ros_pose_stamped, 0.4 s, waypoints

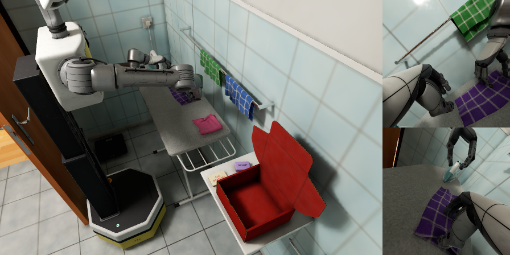R 602 116 44, 0 13 -99, 1 99 13, 56, tips 13 15 134, 25 87 135, 6 87 135, -11 88 131. L 532 280 159, 37 0 -93, -93 0 -37, 27, tips 15 -29 134, 25 -72 135, 7 -72 135, -11 -73 131. Base. Camera 184 -1079 999, 24 67 -70, 92 -39 -6
right_pose: {position: {x: 0.6016, y: 0.1162, z: 0.0438}, orientation: {x: -0.004, y: -0.998, z: -0.063, w: 0.001}}
right_gripper: {position: 0.0559}
right_thumb: {thumb_x: 0.0127, thumb_y: 0.0149, thumb_z: 0.1343}
right_index: {index_x: 0.0248, index_y: 0.0868, index_z: 0.1353}
right_middle: {middle_x: 0.0064, middle_y: 0.0873, middle_z: 0.1353}
right_ring: {ring_x: -0.0115, ring_y: 0.0878, ring_z: 0.1312}
left_pose: {position: {x: 0.5322, y: 0.2800, z: 0.1587}, orientation: {x: -0.694, y: 0.695, z: -0.132, w: 0.135}}
left_gripper: {position: 0.0269}
left_thumb: {thumb_x: 0.0150, thumb_y: -0.0288, thumb_z: 0.1345}
left_index: {index_x: 0.0245, index_y: -0.0721, index_z: 0.1354}
left_middle: {middle_x: 0.0067, middle_y: -0.0718, middle_z: 0.1353}
left_ring: {ring_x: -0.0115, ring_y: -0.0726, ring_z: 0.1314}
base: {forward: 0.0000, left: 0.0000, turn_left: 0.000}

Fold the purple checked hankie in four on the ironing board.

right_pose: {position: {x: 0.6019, y: 0.1122, z: 0.0437}, orientation: {x: -0.004, y: -0.998, z: -0.063, w: 0.002}}
right_gripper: {position: 0.0570}
right_thumb: {thumb_x: 0.0127, thumb_y: 0.0141, thumb_z: 0.1343}
right_middle: {middle_x: 0.0064, middle_y: 0.0872, middle_z: 0.1353}
right_ring: {ring_x: -0.0114, ring_y: 0.0872, ring_z: 0.1312}
left_gripper: {position: 0.0272}
left_thumb: {thumb_x: 0.0148, thumb_y: -0.0290, thumb_z: 0.1344}
left_index: {index_x: 0.0246, index_y: -0.0721, index_z: 0.1355}
left_middle: {middle_x: 0.0068, middle_y: -0.0717, middle_z: 0.1354}
left_ring: {ring_x: -0.0115, ring_y: -0.0730, ring_z: 0.1314}
